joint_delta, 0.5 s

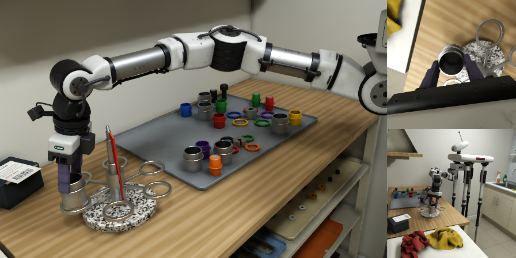R joints -24 105 -102 58 -79 79 45, 672 554 133, 16 13 -98, 60 -80 -1, 51. Torso joints 668. Base. Camera 9 853 541, 63 -65 -41, -73 -68 -5

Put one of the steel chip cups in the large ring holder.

R501491495505494490504488 B500500500
